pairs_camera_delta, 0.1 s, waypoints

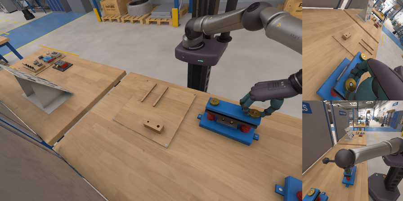R 357 41 482, 16 66 73, -90 -21 39, 26, tips 16 26 124, 24 68 125, 6 67 125, -10 42 56, -22 42 51. Base. Camera 575, -17 -66 -73

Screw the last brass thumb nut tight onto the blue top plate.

position x=-1 y=-1 z=-1 rotation rx=-1.2 ry=-5.0 rz=-6.4 grip=-14 thumb thumb_x=+0 thumb_y=+2 thumb_z=+0 index index_x=+0 index_y=-1 index_z=+0 middle middle_x=+0 middle_y=-1 middle_z=+0 ring ring_x=+0 ring_y=-1 ring_z=+1 little little_x=+0 little_y=+0 little_z=+0 | base forward=+0 left=+0 turn_left=+0.0
